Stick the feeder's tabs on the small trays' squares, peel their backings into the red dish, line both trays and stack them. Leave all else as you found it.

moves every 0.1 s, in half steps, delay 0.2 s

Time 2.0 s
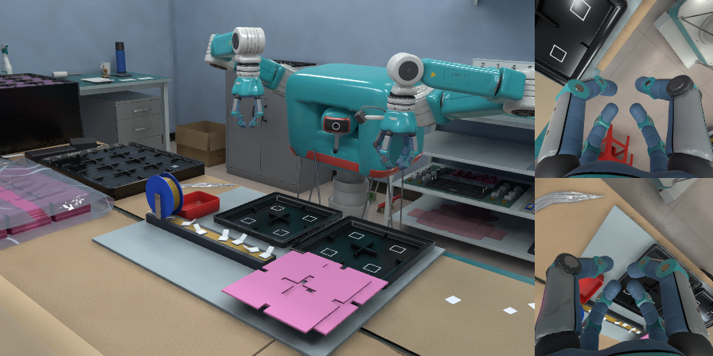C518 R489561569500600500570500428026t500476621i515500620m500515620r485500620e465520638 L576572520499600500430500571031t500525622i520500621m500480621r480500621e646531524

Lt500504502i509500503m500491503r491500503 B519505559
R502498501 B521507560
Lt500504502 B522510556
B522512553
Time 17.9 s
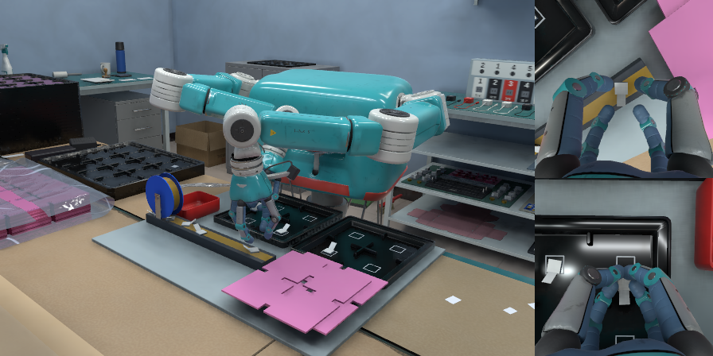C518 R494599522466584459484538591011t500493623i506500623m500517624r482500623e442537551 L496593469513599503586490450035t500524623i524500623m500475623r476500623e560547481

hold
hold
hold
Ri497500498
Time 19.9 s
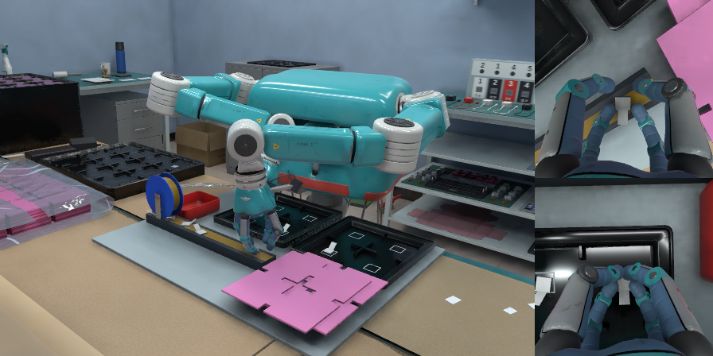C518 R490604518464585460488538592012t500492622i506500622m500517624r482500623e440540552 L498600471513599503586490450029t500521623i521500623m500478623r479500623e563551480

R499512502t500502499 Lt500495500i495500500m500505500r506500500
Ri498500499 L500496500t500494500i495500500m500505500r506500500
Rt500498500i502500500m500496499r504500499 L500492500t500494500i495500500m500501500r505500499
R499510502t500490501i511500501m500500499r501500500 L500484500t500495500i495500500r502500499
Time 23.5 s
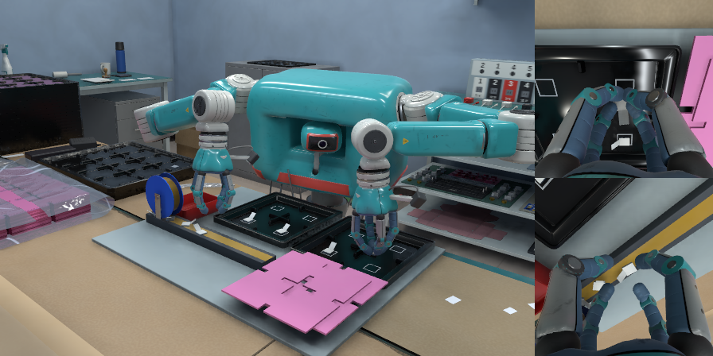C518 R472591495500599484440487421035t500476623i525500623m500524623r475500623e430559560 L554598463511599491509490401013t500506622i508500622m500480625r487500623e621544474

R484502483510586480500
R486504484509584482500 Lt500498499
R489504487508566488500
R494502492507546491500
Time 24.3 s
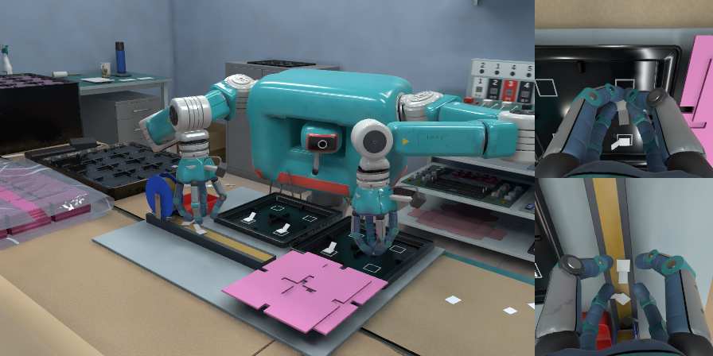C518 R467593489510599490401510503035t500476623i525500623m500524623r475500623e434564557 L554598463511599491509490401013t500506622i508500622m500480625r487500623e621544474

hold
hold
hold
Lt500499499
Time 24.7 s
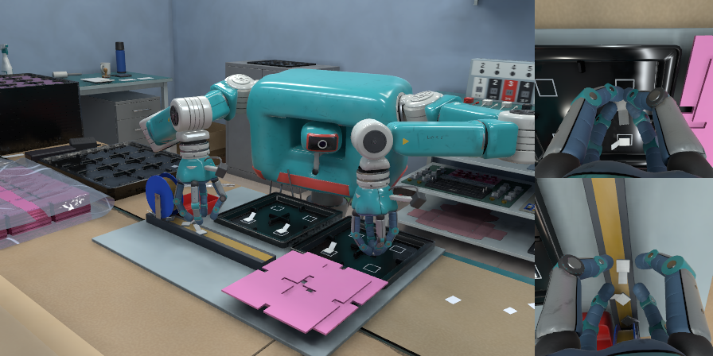C518 R467593489509599490401510503035t500476623i525500623m500524623r475500623e434564557 L554598463511599491509490401014t500507622i508500622m500480625r487500623e621544474

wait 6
Li498500499
hold
hold
R505524497498500499500e500508500 L501514496500510500500
R510548492498502501500t500503500i496500500m500496500r504500500 L503532490500518500500
R508538494t500504500i495500500m500495500r505500500 L502536492500516500500
R504514499t500504500i495500500r505500500 L501528498499514502500
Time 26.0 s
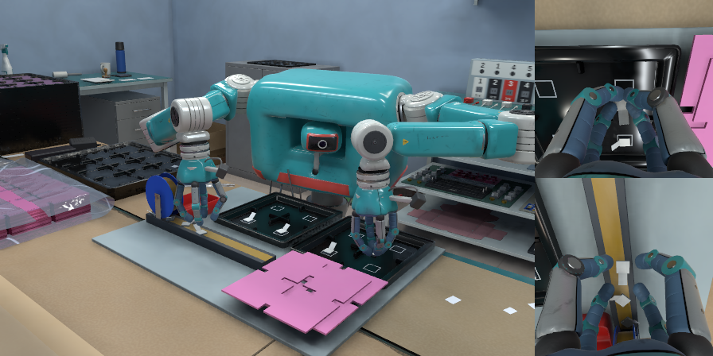C518 R468596489509599490401510503035t500476623i525500623m500524623r475500623e434564557 L554599463511599491506490401014t500507622i508500622m500480625r487500623e621545474

R499502502t500504500i495500500m500495500r505500500 L502518501
Rt500504500i495500500m500495500r505500500 L502516501
Rt500504500i495500500m500495500r505500500
Rt500504500i495500500m500495500r506500500
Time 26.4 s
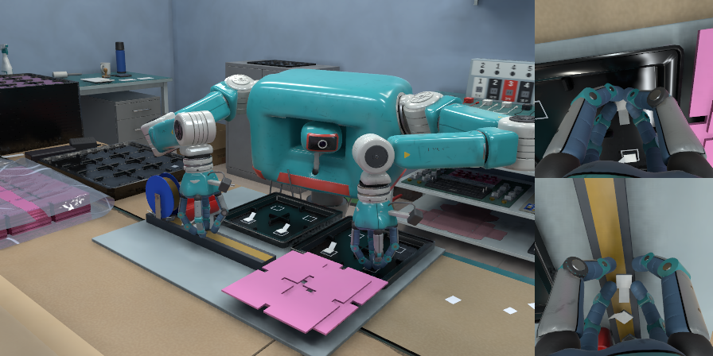C518 R469601488509599489400509504026t500480623i520500623m500520623r479500623e435567557 L554605462509599489496489401014t500507622i508500622m500479625r487500623e621547474

R499496498t500504501i494500500m500495500r506500500 Lt500503500i502500500m500508497r501500499
R499488498t500504500i494500500m500500499r507500499 L501512502501500498500t500510501i510500501m500504498r496500500
R501472498t500505500i494500500m500500499r503500499 L501510502t500515501i515500501m500501499r492500501
R505462504500496500500t500505500i494500500 L501504502i513500501m500500499r492500501
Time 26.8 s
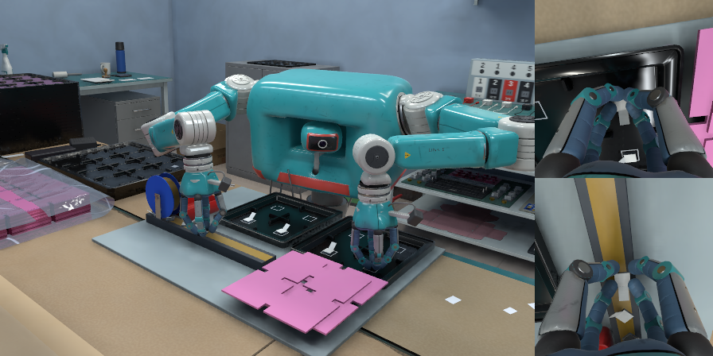C518 R469600488509599489400509504018t500485623i515500624m500516624r481500624e435567557 L554605462509599489495490401015t500507622i508500622m500479624r487500623e621548474

R523466529501472502500t500505500i494500499e486478506 L501494502i508500501r491500502
R546476558501446504500t500505500i494500499e476472512 L502484501t500502500i503500500r493500501
R563482580503426505500t500505500i494500500e475468514 L502470501r497500500
R571486590503418505500t500506500e483468508 L497464503t500504500i504500500m500496500r496500500
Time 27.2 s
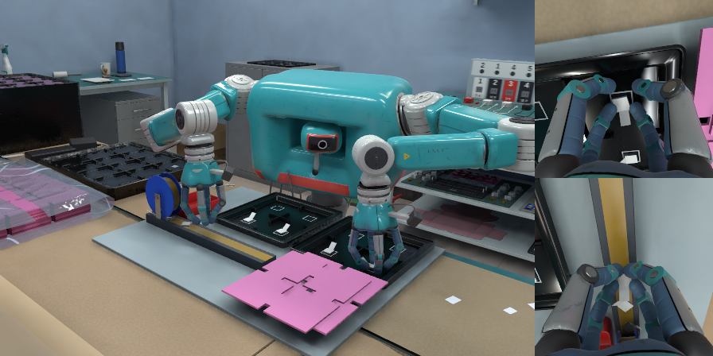C518 R471595490509599490400508495014t500491623i508500624m500518624r482500624e434563557 L554605462509599490495491401029t500522623i522500623m500479623r480500623e621548474

R574492593503414503500t500503498i495500497m500494498r507500497e490482506 L475468514501500502500t500503500i503500500r498500500
R574496593504414501500t500503497i494500495m500493497r508500497e496480501 L449474527505500505500
R573502595504414499500e504484495 L427474538509500507500
R573506595505414497500 L415472545509500507500
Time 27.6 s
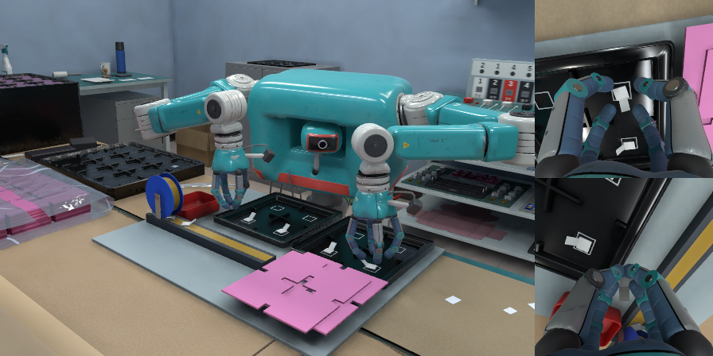C518 R485592509509600497420505440011t500493625i507500625m500518624r483500624e430557559 L552599463509599490495491401034t500524623i524500623m500477623r476500623e620545474

R572514591505414497500 L412472546508500508500
R568522585504418495500i495500497 L417472544508500508500e433492496
R554520567504436495500 L437478532507500506500
R537516548501456496500i496500497 L456484523505500505500
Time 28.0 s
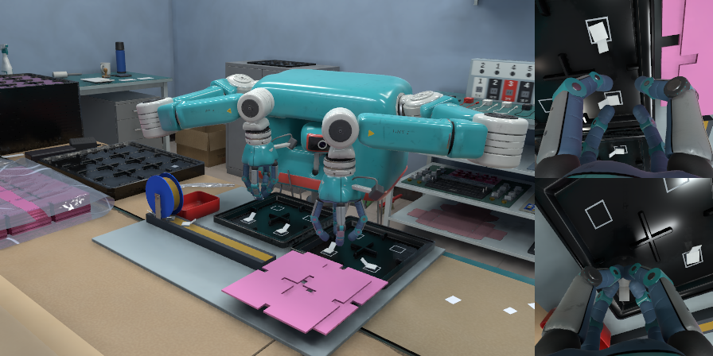C518 R501594530508599506474508404012t500493623i506500623m500518624r483500624e432556557 L534594472503600496495497400036t500525623i525500623m500475623r476500623e605546471

R518508524501478498500t500502498 L480492513
hold
Ri496500498
hold
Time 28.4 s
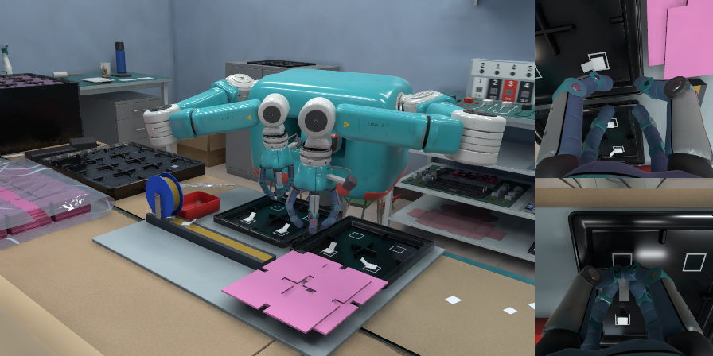C518 R509598540508599510509509401012t500493623i506500623m500518624r483500624e437560555 L524591477500600500496500400036t500525623i525500623m500475623r476500623e596544471

hold
hold
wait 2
Rt500502499
hold
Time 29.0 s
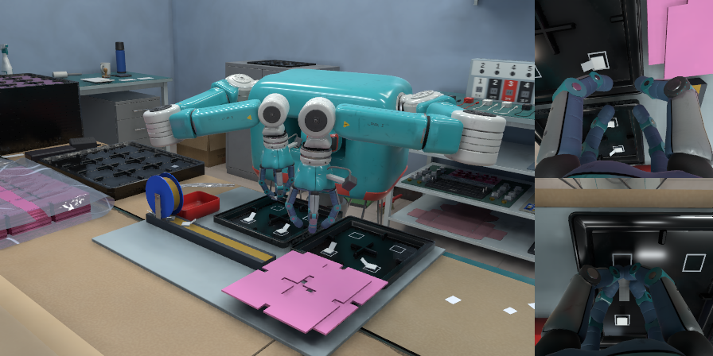C518 R509598540508599510509509401012t500492622i506500623m500518624r483500624e437560555 L524591477500600500496500400036t500525623i525500623m500475623r476500623e596544471

hold
hold
hold
R504516507500502500500i497500498
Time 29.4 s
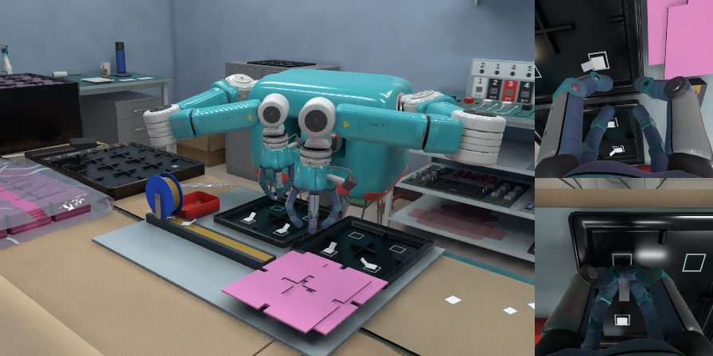C518 R509598540508599510509509401012t500492622i506500623m500518624r483500624e437560555 L524591477500600500496500400036t500525623i525500623m500475623r476500623e596545471

R507532512500504500500t500501499
R507534512500504500500
R504528507500504500500
R501520504
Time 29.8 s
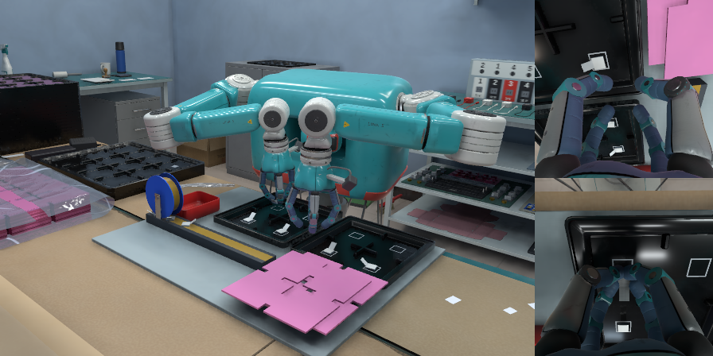C518 R510602541508599510508509401012t500492622i507500622m500518624r483500624e437563555 L524591477500600500496500400036t500525623i525500623m500475623r476500623e596545471

R499512502
R499512502
hold
Rt500498500i502500500m500495499r505500498
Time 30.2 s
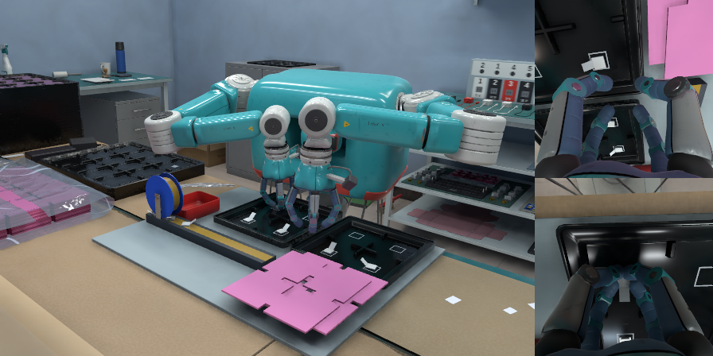C518 R510606542509599509506509401013t500492622i506500622m500518623r483500624e437565556 L524591477500600500496500400036t500525623i525500623m500475623r476500623e596544471

R499508502t500490500i510500501m500499499r500500499
R499506502t500486501i516500501m500502500r497500500
R499502502m500503500r497500500
R499492502i509500501r496500501
R499482502t500498500m500503501r496500501
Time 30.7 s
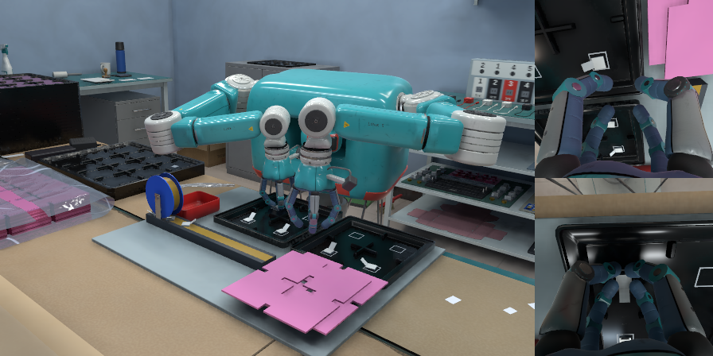C518 R510606542508599509506509401021t500484622i513500623m500518623r482500623e437565556 L524591477500600500496500400036t500525623i525500623m500475623r476500623e596545471

R500470500i501500500r498500500
R500460500t500496500i504500500m500505500r495500500
R493440494498500499500t500488500i513500500m500513500r487500500
R483420485496500501500t500481500i520500500m500520500r480500500e488424499
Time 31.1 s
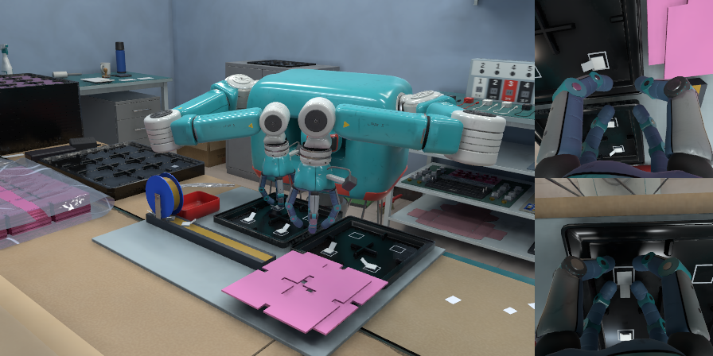C518 R510603542509599510506509401030t500478623i522500624m500521623r479500623e437563555 L524591477500600500496500400036t500525623i525500623m500475623r476500623e596545471

R464414465495500503500t500480500i521500500m500521500r479500500e477414508
R445420445496498501500t500487500e469432521
R424448429496498501500e465444530
R414476420493498502500e464466532
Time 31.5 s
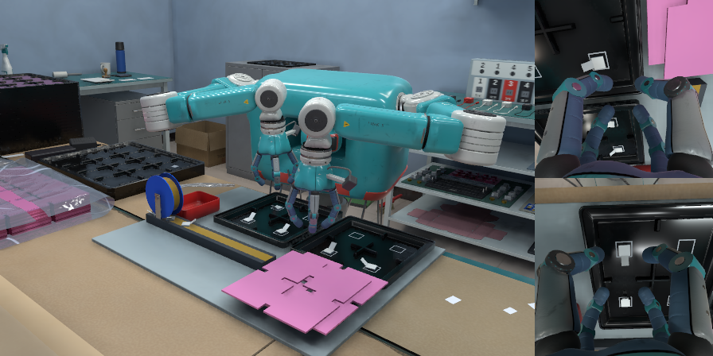C518 R506588538508599507506507400063t500461623i538500624m500537624r463500624e434549555 L524591477500600500496500400036t500525623i525500623m500475623r476500623e596544471

R411492417493498502500
R408498414493498502500
R408502414493500502500
R411510417493500502500
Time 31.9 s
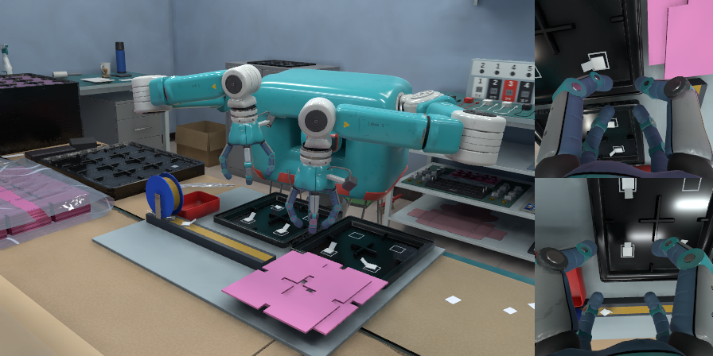C518 R488580521507600503507503400077t500455623i546500624m500545623r455500623e427542561 L524591477500600500496500400036t500525623i525500623m500475623r476500623e596545471

R421534424493498502500
R435558436493498502500
R457562461493498502500
R480552482
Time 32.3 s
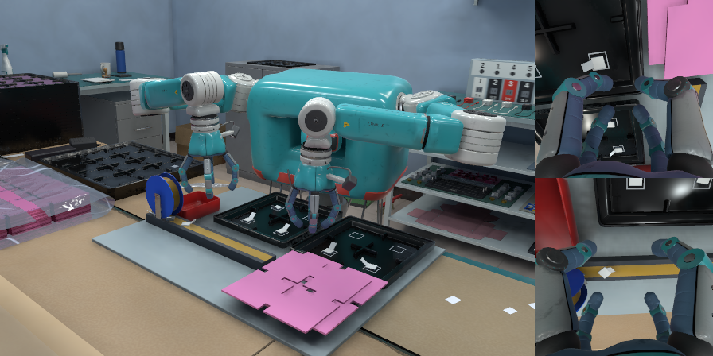C518 R469584502507600499508499400077t500455623i546500624m500545623r455500623e426545562 L524591477500600500496500400036t500525623i525500623m500475623r476500623e596544471

R495530495
R500508500498500501500
R501498502
hold
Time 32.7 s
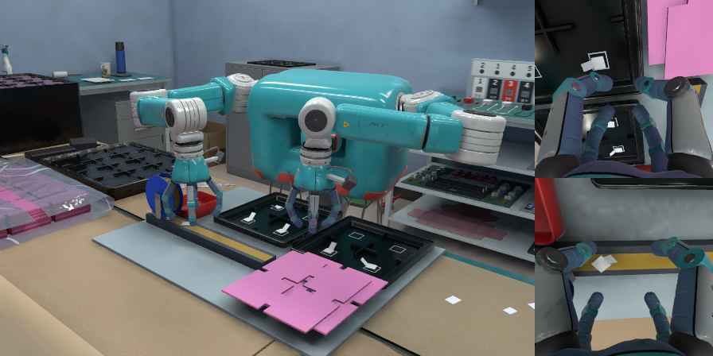C518 R462596496506600496509496400077t500455623i546500624m500545623r454500623e426551562 L524591477500600500496500400036t500525623i525500623m500475623r476500623e596544471

R502500501
R502512501
R502526499
R502536499500502500500
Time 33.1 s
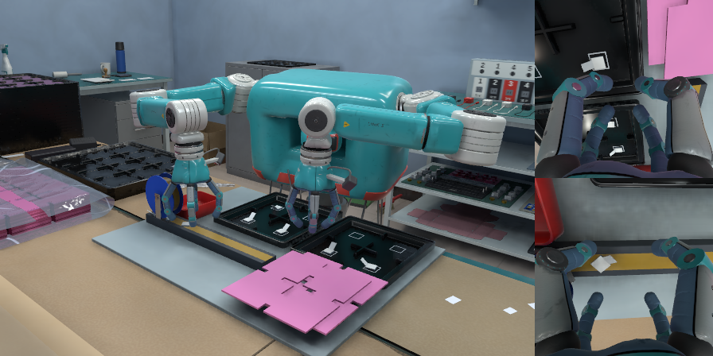C518 R462596496506600496509495401077t500455623i546500624m500545623r454500623e426551562 L524591477500600500496500400036t500525623i525500623m500475623r476500623e596544471

R502538499t500504500i496500500m500496500r504500500
R502528501t500512500i488500500m500488500r512500500e499510502
R502514501t500512500m500488500
Rt500506500i488500500m500488500r512500500
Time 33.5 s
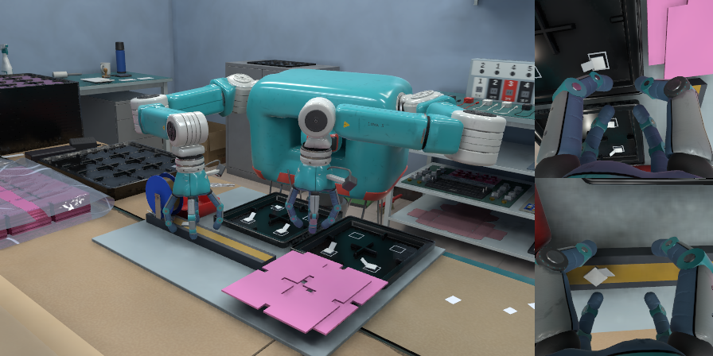C518 R463604495506600496508495400076t500455623i545500624m500545623r455500623e426555562 L524591477500600500496500400036t500525623i525500623m500475623r476500623e596544471

Rt500506498i492500498m500493498r507500498
Rt500519494i475500491m500476492r524500492
Rt500530488i460500481m500463482r538500482
Rt500532486i458500478m500460479r540500479
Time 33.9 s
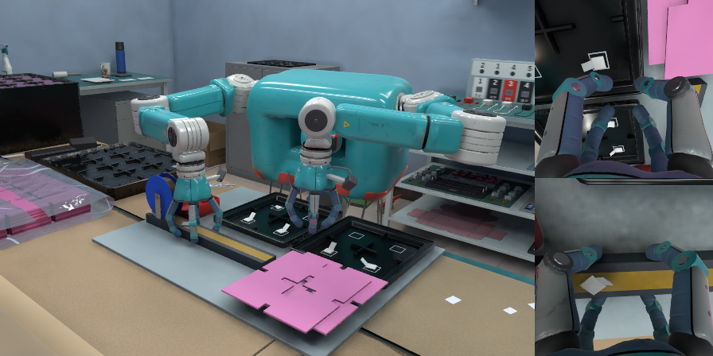C518 R463606495506600496508495400062t500461623i539500624m500537623r463500623e426555562 L524591477500600500496500400036t500525623i525500623m500475623r476500623e596545471

Ri459500479
Rt500530487
R496494501
R484490504
R468482510
R448468517503500505500
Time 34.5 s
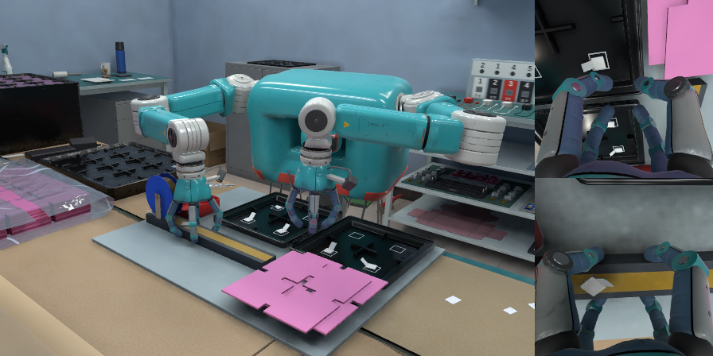C518 R463606495506600496508495400058t500464622i537500623m500535622r465500622e426555562 L524591477500600500496500400036t500525623i525500623m500475623r476500623e596545471

R447454520506500508500
R458438515510500515500
R474424511517500521500
R496418499522500527500e542438462
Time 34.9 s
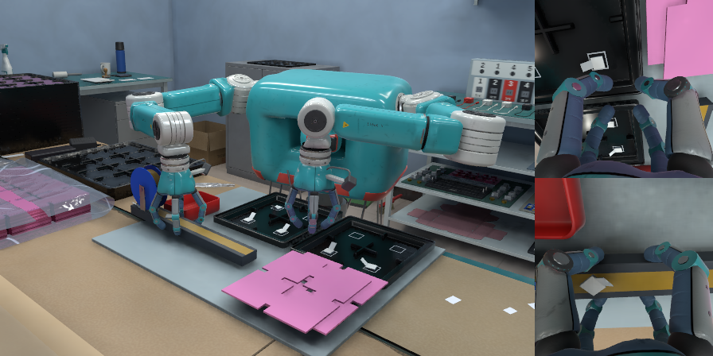C518 R452601499502600500508499400058t500464622i537500623m500535622r465500623e422553566 L524591477500600500496500400036t500525623i525500623m500475623r476500623e596545471

R513422489524498527500e561430451
R520436489518498524500e562430455
R515450492514500518500e552442471 L501496502
R507468496508502510500e534466480
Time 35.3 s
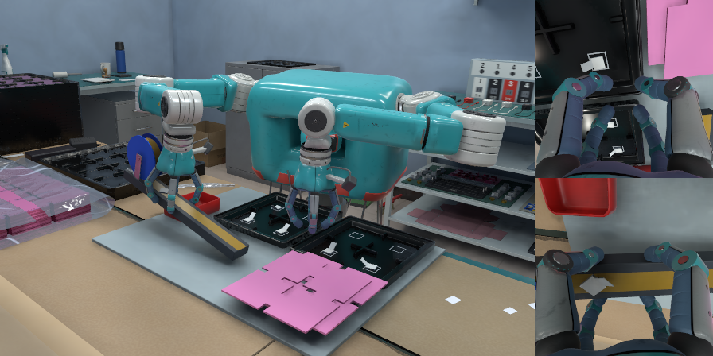C518 R451588498484598515507516402058t500464622i537500623m500535622r465500623e430541559 L524591477500600500496500400036t500525623i525500623m500475623r476500623e596545471

R512480493503500505500e522480487
R538488469e552488471
R561488453e578496457
R519486491e517496490
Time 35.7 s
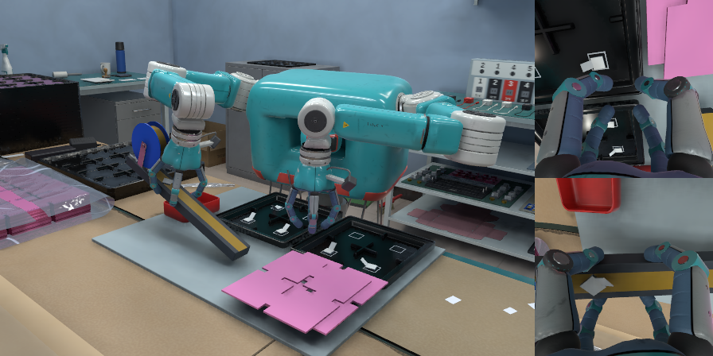C518 R453584496477595520506521402058t500464622i537500623m500535622r465500623e438533554 L524591477500600500496500400036t500525623i525500623m500475623r476500623e596545471

R455492544498500499500e437494539
R436516553489502489500e404506561
R464544534480500476500e413522559
R486556519477500471500i460499480m501461480r539499480e424546558
